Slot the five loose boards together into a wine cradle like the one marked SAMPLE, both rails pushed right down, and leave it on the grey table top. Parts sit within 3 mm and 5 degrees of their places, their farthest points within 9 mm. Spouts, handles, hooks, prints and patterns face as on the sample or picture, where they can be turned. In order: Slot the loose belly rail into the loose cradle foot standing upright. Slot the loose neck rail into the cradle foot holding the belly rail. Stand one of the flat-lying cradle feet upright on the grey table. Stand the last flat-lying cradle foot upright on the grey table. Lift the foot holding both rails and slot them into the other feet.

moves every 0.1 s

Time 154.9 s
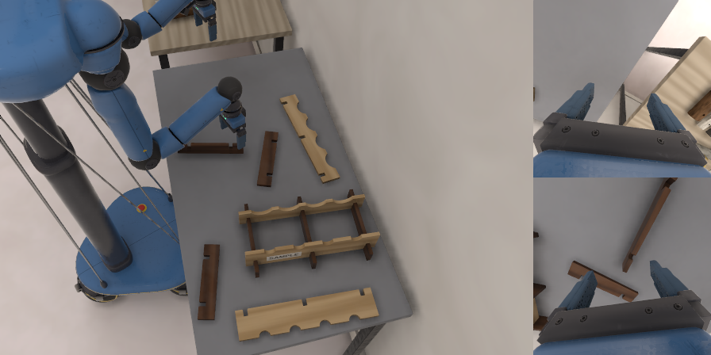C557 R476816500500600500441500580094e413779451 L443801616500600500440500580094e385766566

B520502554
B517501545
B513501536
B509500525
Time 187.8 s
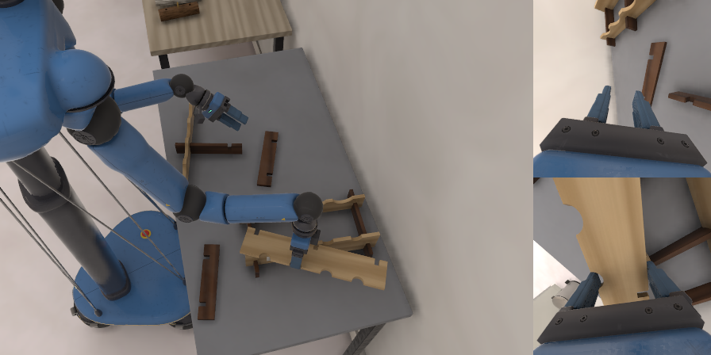C557 R528814391496599488529512595081e452770405 L485799497583551477450586513040e357780503

R505498552496517501500
R504498552496517501500
R504498551496517502500 L499500501
R503498551496517502500
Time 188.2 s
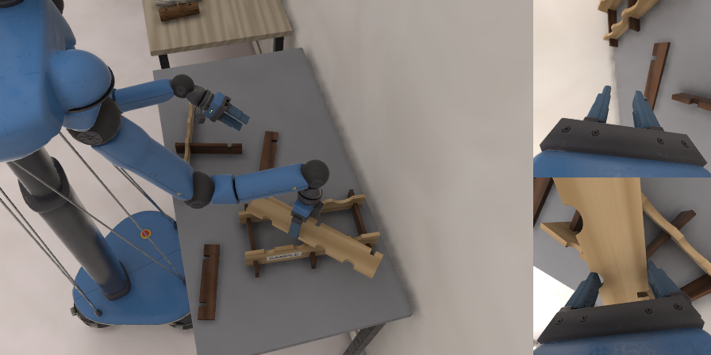C557 R530814411490598484550519584081e458766414 L486799497583550477451586514040e358780503

R501498550497517502500
R498498549497517502500
R496497547497517502500
R492497546498518501500
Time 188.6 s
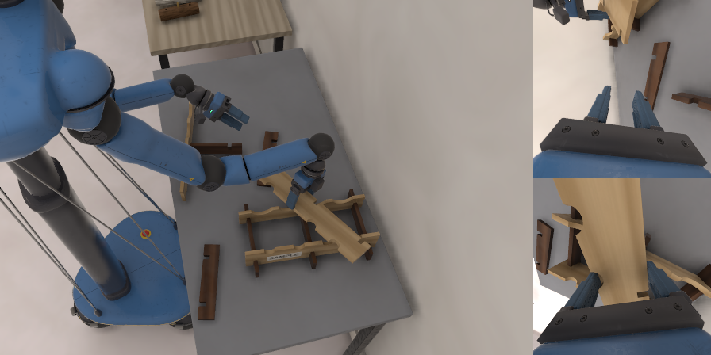C557 R530814436480597483572526564081e464760424 L486799497583550477451586514040e358780503

R489497545499518500500
R486497544500517499500
R485496542501517498500
R484497540502518500500
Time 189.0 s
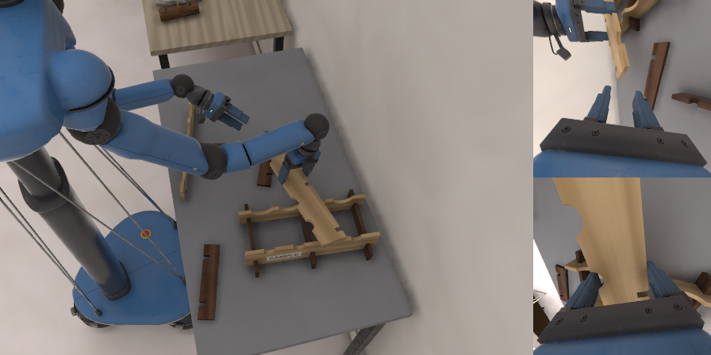C557 R524813455477597488587526541081e464759431 L486799497583550477451586514040e358780503

R484497539502518503500
R484497538500516506500
R484497536498515508500
R484496535497514510500
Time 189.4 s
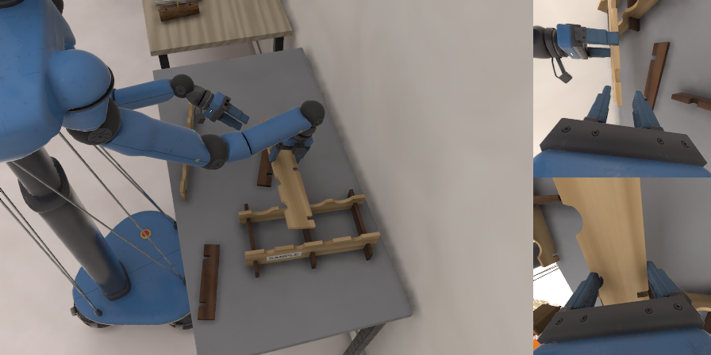C557 R518812470469595496593531520081e466755438 L485799497583550477451586514040e358780503

R484496534497514510500
R484496536498515508500
R483496540499516506500
R484496540500517505500
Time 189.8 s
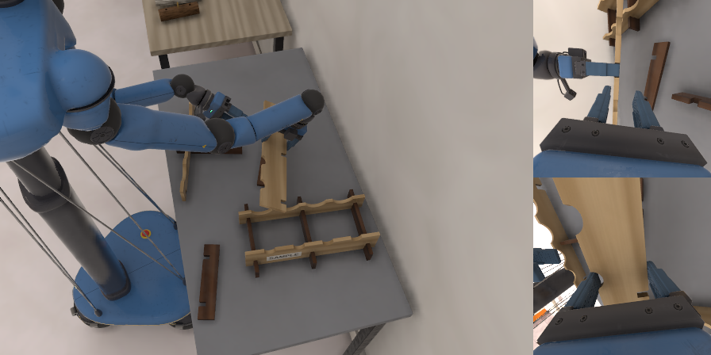C557 R511812487456590501590544497081e469748446 L486799497583550477451586514040e358780503

R485496537500516504500
R488496529501512503500
R492497520501508502500
R496499510500504501500
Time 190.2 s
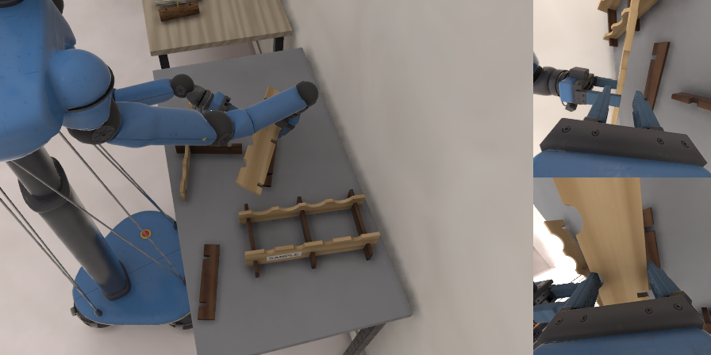C557 R505810502452587512584549479081e468746450 L486799497583550477451586514040e358780503

hold
R500498499
hold
hold
hold
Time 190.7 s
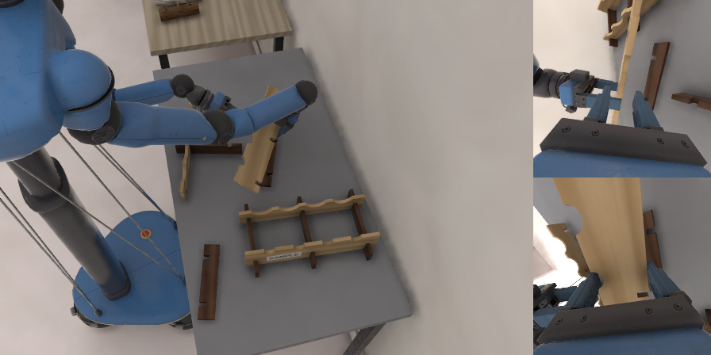C557 R505810503452587513584550477081e468746450 L486799497583550477451586514040e358780503

hold
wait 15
L513508495500499499490
L526516492
R500499500 L526515492
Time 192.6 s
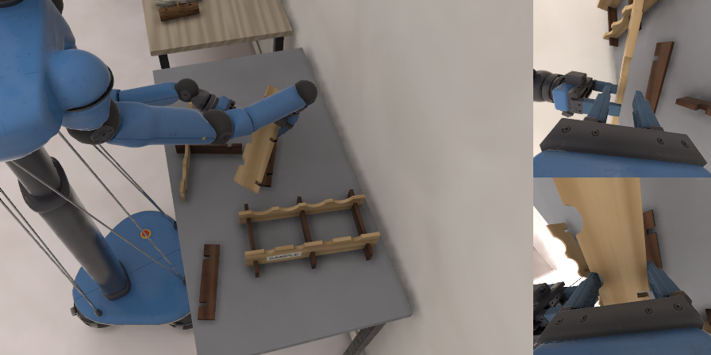C557 R504810503452587513584549477081e468746450 L491803495584550478452587513040e362779503

L519511494
L509506497
hold
hold
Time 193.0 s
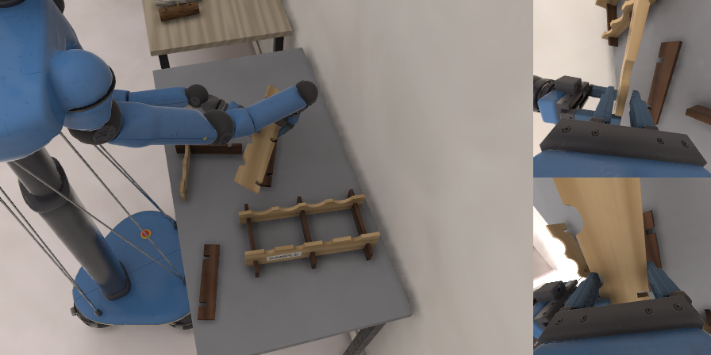C557 R505811503452587513584550477081e468746450 L497806494584550478452587513030e367779503

L498499500500500499470
hold
hold
hold
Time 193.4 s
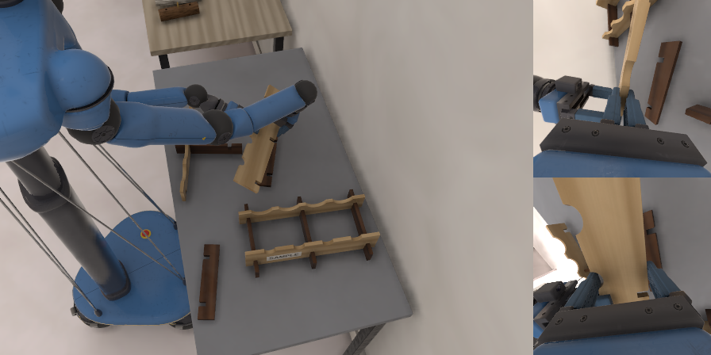C557 R505811504453587513584549477081e468746450 L496806494584549478453587513012e367779503

R500498499500500501510
hold
hold
hold
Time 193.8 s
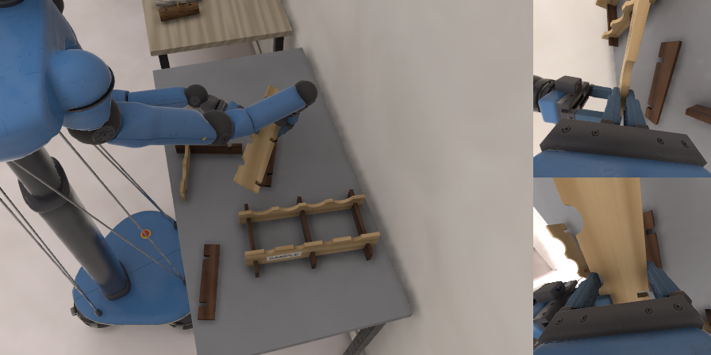C557 R505811503453587514584549477085e468746450 L496806494584550478452587514012e367779503

hold
hold
R501497499
R508484497
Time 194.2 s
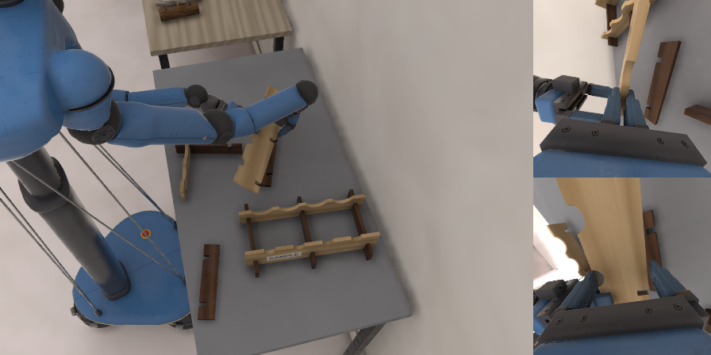C557 R505810503452587513584550477091e469745450 L496806494584550478452587513012e367779503

R515472492500501500483 L499498499500500501500
R517473483501501498500 L496498501501498506500
R515482475502502496500 L492499503503497511500
R512491473505504492500 L489499503503496514500
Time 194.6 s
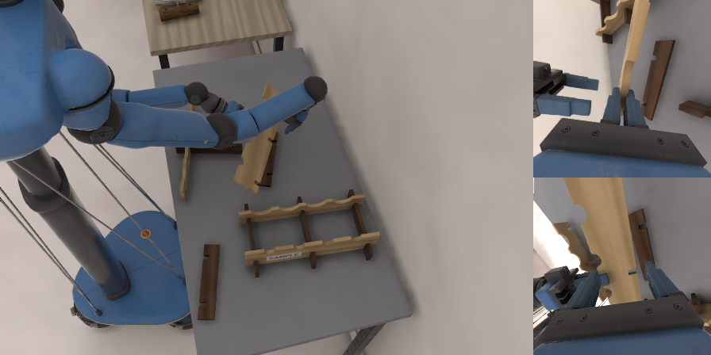C557 R512799497455588516585548476074e470747445 L495806495579558481443581514012e368779503

R510496473507505489500 L488498504503496515500
R509499469507505489500 L487498504503496515500
R509500466506505490500 L486499504503496515500
R507501470504504492500 L487498504503496516500
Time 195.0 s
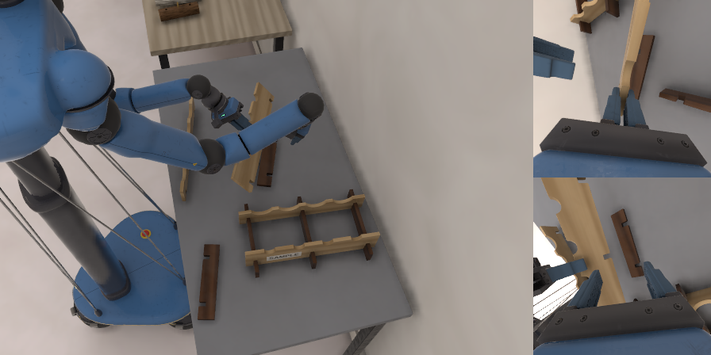C557 R517798483472592528590536473074e462760433 L489806497564576489425565513012e373778503

R505501478502502494500 L487498504502496516500
R503500489 L487498504502496516500
R501500497 L486498505502496516500
L486497504502496516500
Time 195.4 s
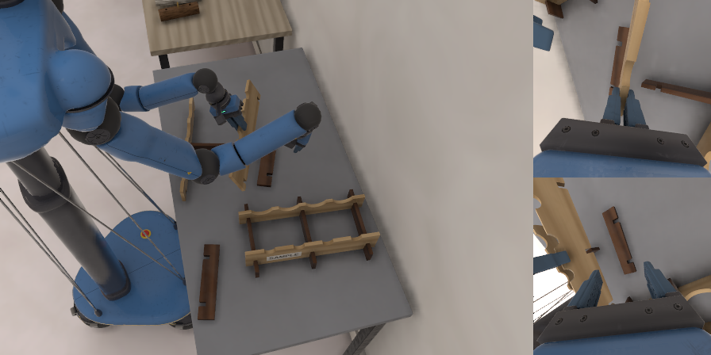C557 R518799477477593530591531472074e460763429 L483806499543590496410543509012e381776502

L486497504501496516500
L486498503501496517500
L486498503501496517500
L486499503500496516500
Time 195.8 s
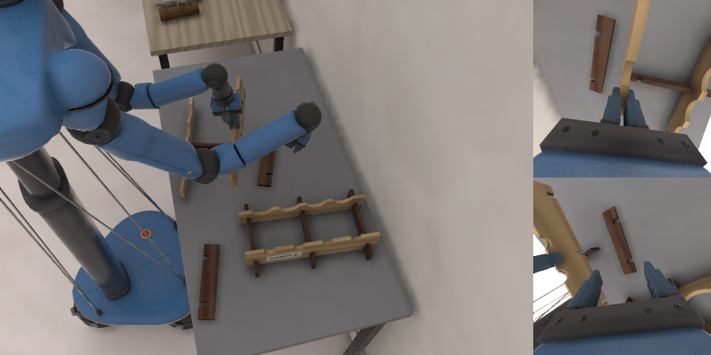C557 R518799477477593530591531472074e460762429 L477805500519598500402519504012e390774502

L487501503500496515500
L490509502500497512500
L493517501500499507500
L496516500500500503500
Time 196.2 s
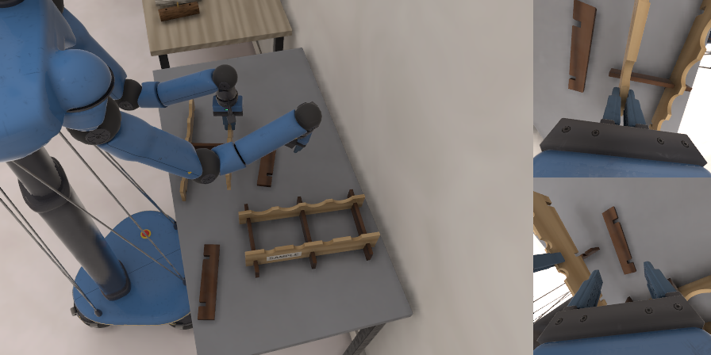C557 R518799477477593530591531472074e460762429 L473810501501600500400501499012e395772502

L499509500
L500504500
hold
L499500499
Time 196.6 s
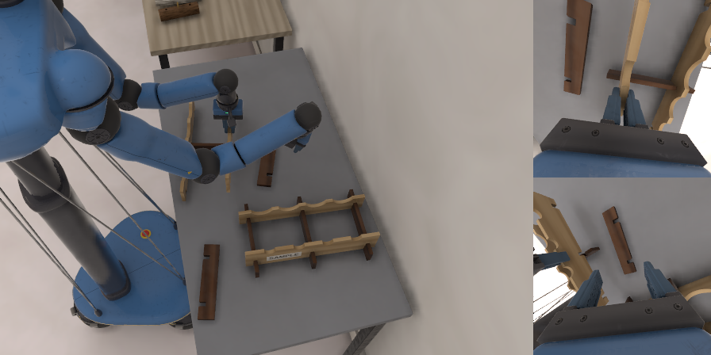C557 R518799477477593530591531472074e460762429 L473813502500600500400500499012e394772502

hold
hold
L500498500
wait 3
L497501499
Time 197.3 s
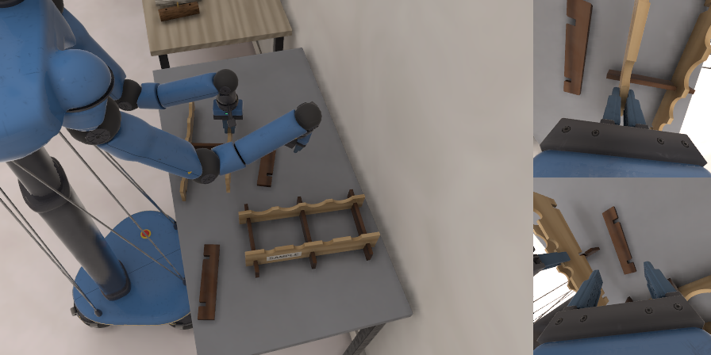C557 R518799477477593530591531472074e460762429 L473813501500600500400500499012e394772502

L495503499
L496504499
L498504500
L499505500
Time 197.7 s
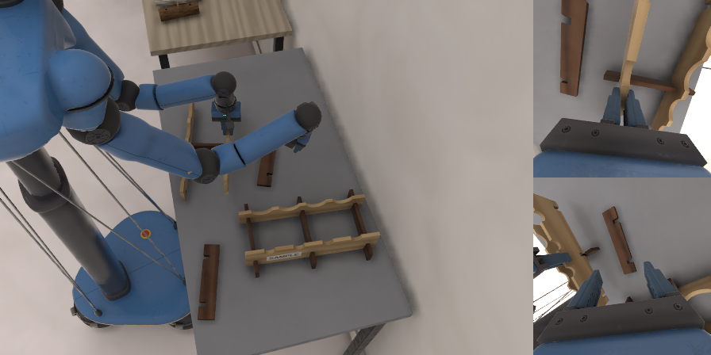C557 R518799477477593530591531472074e460762429 L471816501500600500400500499012e393773502

L500506500
L500508500
L500510500
L499514499
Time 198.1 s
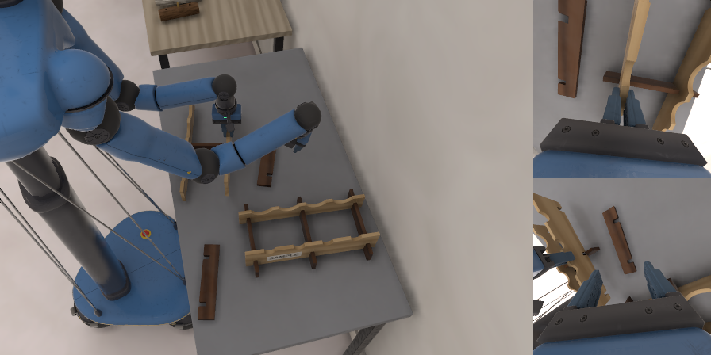C557 R518799477477593530591531472074e460762429 L471818501500600500400500499012e392773502

R501502497499500499500 L499516499
R506513483496497497500 L499517500
R510526469492494494500 L499518500
R505534472490493491500 L499519500
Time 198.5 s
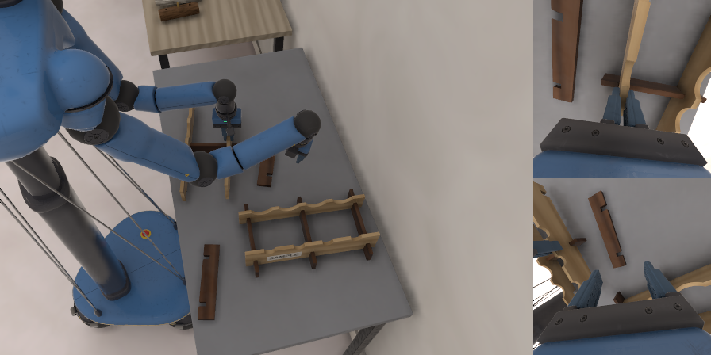C557 R520806468482596521594523475074e458764428 L471824501501600500400501499012e392773502

R496536485489492490500 L499518500
R488529504490493491500 L499517501
R483520519493495493500 L498517501
R485514520496497496500 L498519501
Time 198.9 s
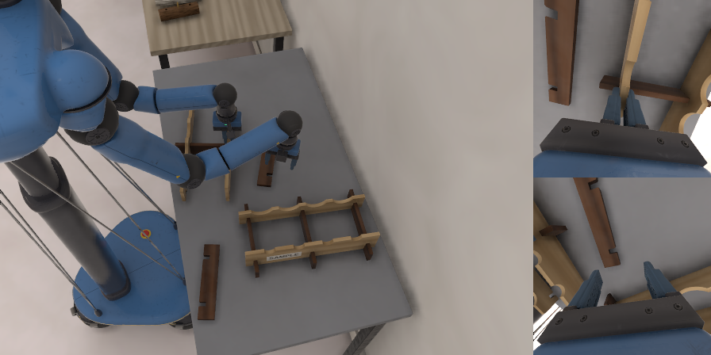C557 R514818471493599508598509483074e450768429 L471828501501600500400501499012e392773502

R491510514497498498500 L498519501
R498506507 L498517501
hold
hold
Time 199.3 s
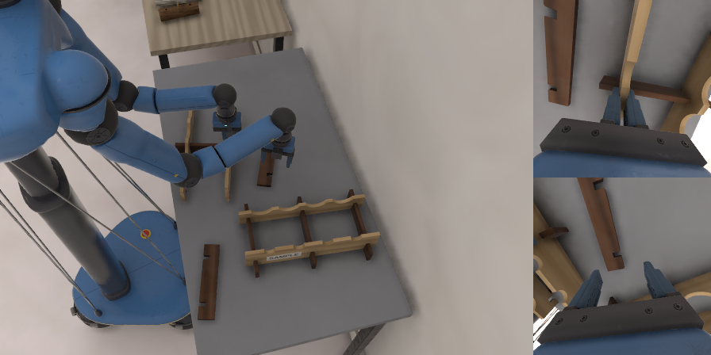C557 R512819473494600506598507484074e448769430 L471828501501600500400501499012e392773502

hold
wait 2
R504501502
R505502502
R505502502
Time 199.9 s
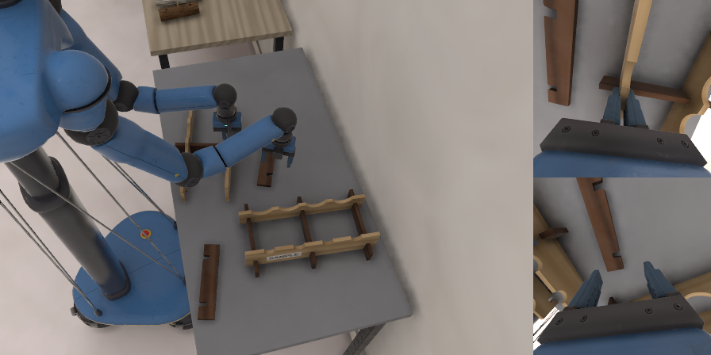C557 R513819473494600506598507484074e448769430 L471828501501600500400501499012e392773502

hold
hold
hold
L498519501
L498521501
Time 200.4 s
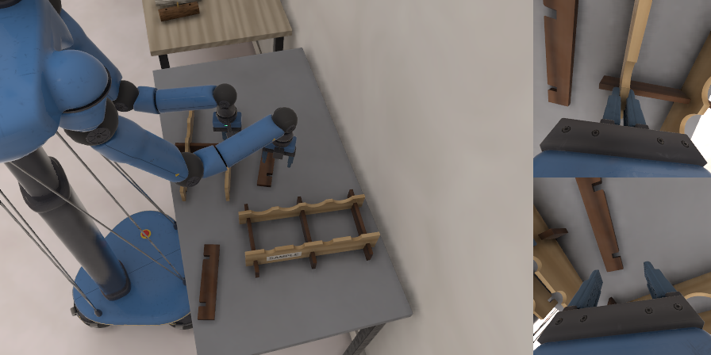C557 R513819473494600506598507484074e448768431 L471828501501600500400501499012e392773502

hold
L498522501
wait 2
L498516501
L498509501
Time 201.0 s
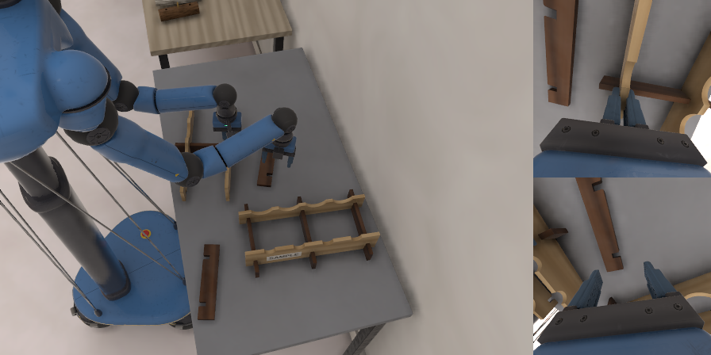C557 R513820473494600506598507484074e448769431 L471828501501600500400501499012e392773502

L498504501
L498502501500500500516
L498501501
hold
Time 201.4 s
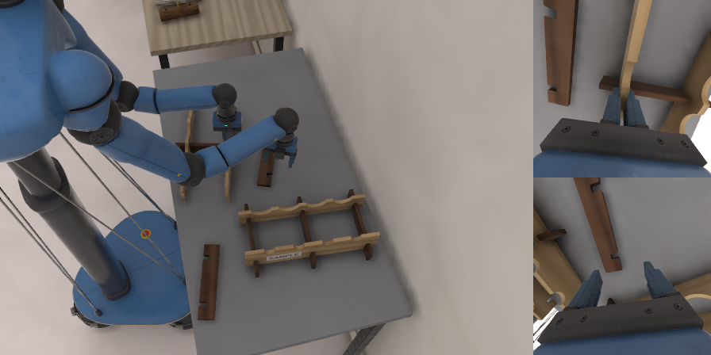C557 R514820473494600506598507484074e448769431 L471828501501600500400501499012e391773502

hold
hold
hold
L501497500500500500512
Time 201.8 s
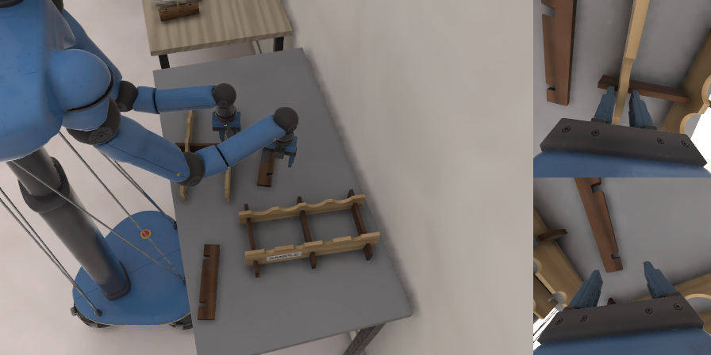C557 R514820474494600506598507484074e448768431 L471828502501600500400501499028e391773502

L501480500500501500500
L501464501500503499500
R499500500 L504465505500508496500
R498501502 L506475510500514494500
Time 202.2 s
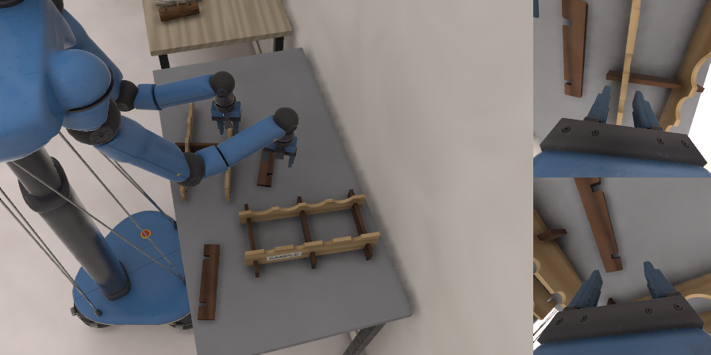C557 R514820474494600506598507484074e448768431 L472815503505600500400505508040e391773503

R492505510499499498500 L507484511499516493500
R486511519497498496500 L508490511498516492500
R482516524496497496500 L508493511498517492500
R482519523497497497500 L507493511498517492500
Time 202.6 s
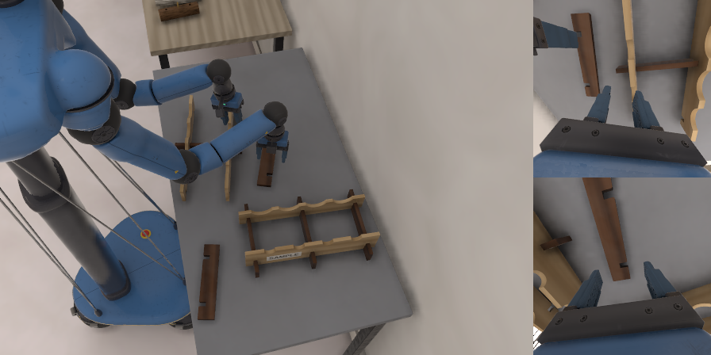C557 R507825482498600501599502487074e445769433 L476810508516599494407517533040e390774505

R489522514498498498500 L507494510497516492500
R496522505 L507494509497516493500
R499518501 L507494508497514494500
R500512500 L506495506497511495500
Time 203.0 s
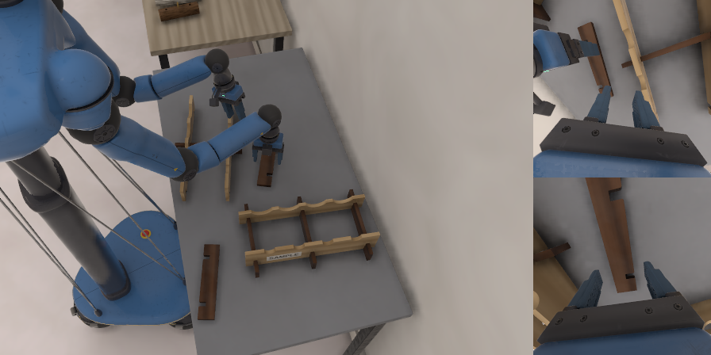C557 R506834485499600500599500488074e443769435 L479808512524596485419528552040e389774508

R500507500 L504496504497509496500
R500504500 L502497503498506498500
hold
hold
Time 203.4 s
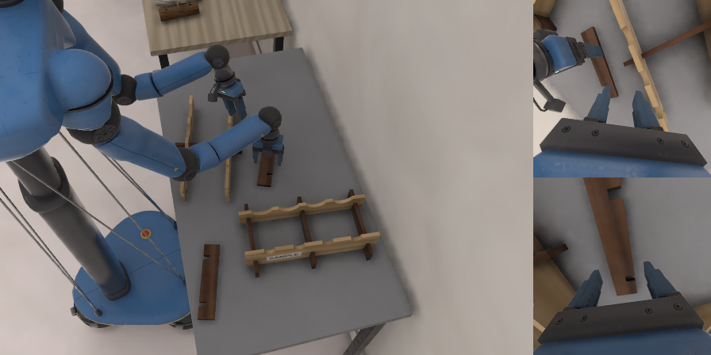C557 R506835485500600500599500488074e444769435 L480807513525595481424532557040e390773509

L500500500
hold
L500500500500500499500
hold
R498499500
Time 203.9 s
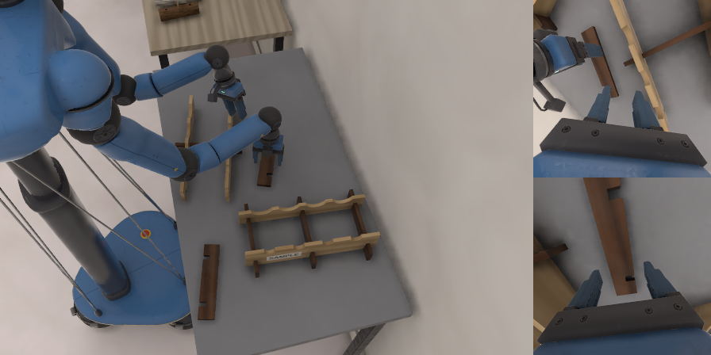C557 R506835485499600500599501488074e444769435 L480807513526595481424532557040e389774509

R497499499
hold
R499500499
hold
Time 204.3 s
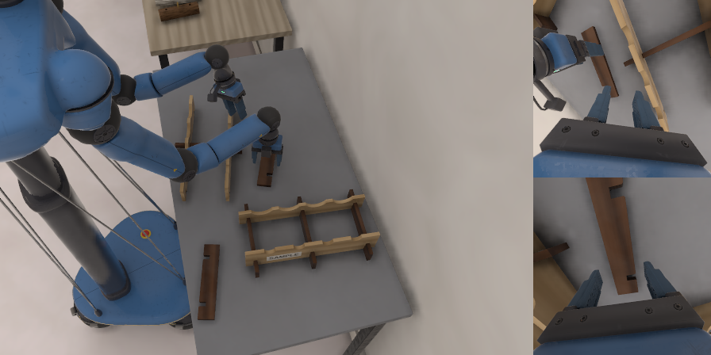C557 R505835484499600500599501488074e443770435 L480807513526595481424532557040e389774509

hold
R500510500
R500521500
R499522500
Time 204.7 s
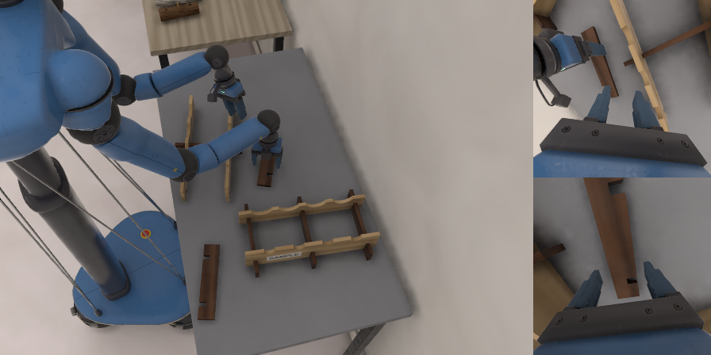C557 R505840484499600500599501488074e443769435 L480807513526595481424532557040e389774509

R500517500500500499463
R500510500
R499504500
hold
